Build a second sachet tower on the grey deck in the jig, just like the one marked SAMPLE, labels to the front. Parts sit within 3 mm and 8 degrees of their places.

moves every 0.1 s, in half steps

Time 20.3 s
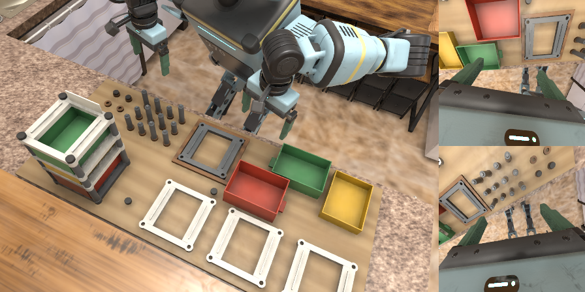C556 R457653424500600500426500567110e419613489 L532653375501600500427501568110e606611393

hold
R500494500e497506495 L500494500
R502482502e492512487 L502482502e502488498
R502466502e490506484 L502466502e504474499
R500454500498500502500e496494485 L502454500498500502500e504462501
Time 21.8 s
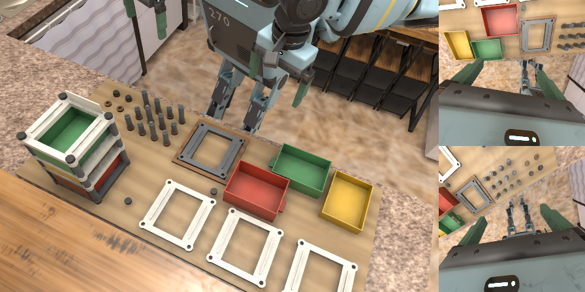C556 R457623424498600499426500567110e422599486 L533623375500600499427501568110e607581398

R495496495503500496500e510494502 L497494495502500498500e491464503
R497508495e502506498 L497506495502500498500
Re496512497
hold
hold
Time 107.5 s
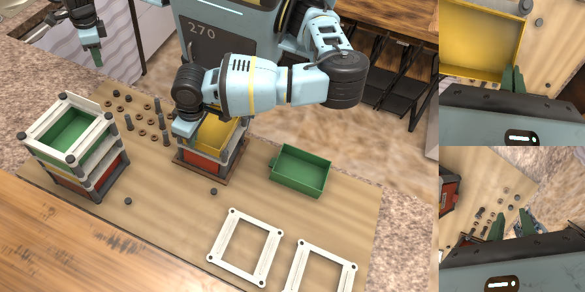C556 R414663435500600500465500593031e370615499 L488675373500600501459501409002e563607368

L500508500
L500508500
L500508500
L500508500
hold
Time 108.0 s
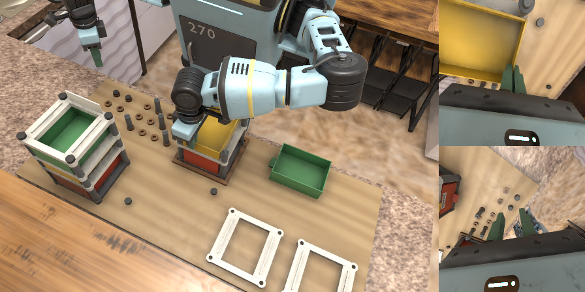C556 R414663435500600500465500593031e370615499 L488677373500600501459501409002e563608368

hold
L500502500500500500513
hold
hold
hold
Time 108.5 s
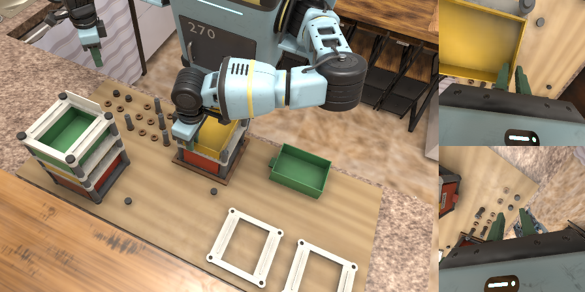C556 R414663435500600500465500593031e370615499 L488678373500600501459501409015e563608368

L500496500
L500476500
L503458496500502500500
L513454480500514500500e519478505
L525464460500530500500e528486503
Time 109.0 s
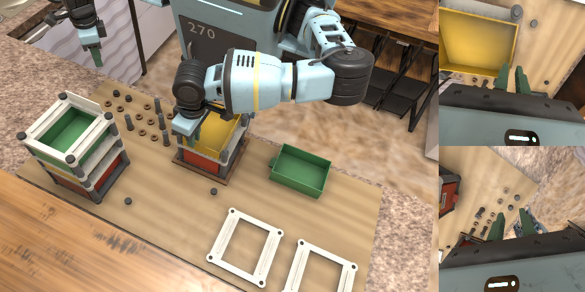C556 R414663436500600500465500593031e370615499 L490670370500600501452501412015e565605369

L541484436500548500500
L552502417500562500535
L558514408500572500500
L557522410502578500500
L555530414500580498500
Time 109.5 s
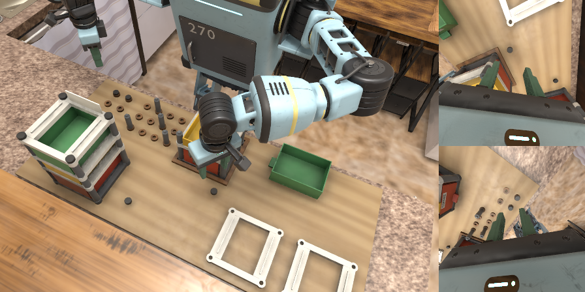C556 R414663435500600500465500593031e370615499 L504672347499600502410500456050e577611368

L552538417500582500500e523526498
L548552421500582500500
L544566430500578500500
L533580449498570500500
L522584465498560500500
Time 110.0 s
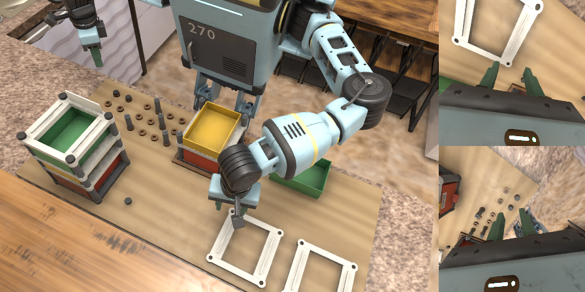C556 R414663435500600500465500593031e370616499 L515689329500600501403499525050e581621367

L509568481498544500500
L503548492500528500500
L500524498500514500500
L500508500
hold
hold
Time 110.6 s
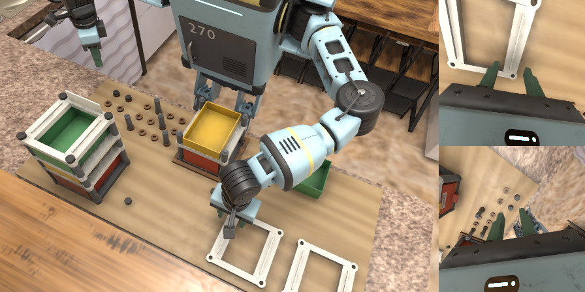C556 R414663435500600500465500593031e370615499 L516698328500600501409499542050e580626366

L498514498
L498526498498498502500
L500532498
L500528498
L500522500
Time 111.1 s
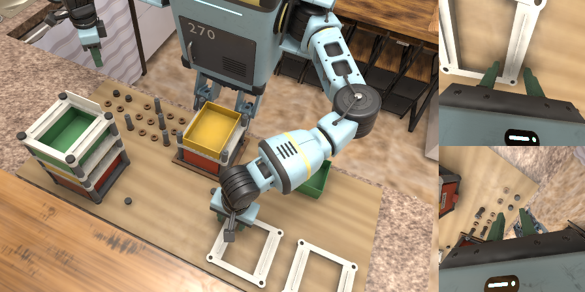C556 R414663435500600500465500593031e370616499 L515704327499600500409499541050e579629366

L500514500
hold
hold
L500500500500500500460
L500500500500500500460
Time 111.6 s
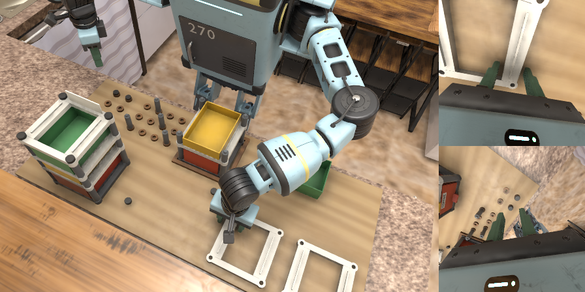C556 R414663435500600500465500593031e370615499 L515706327499600500409499541043e579630366

L500500500500500500460
L500500502500500500468
L500496502
L499480504
L497456506e506472503
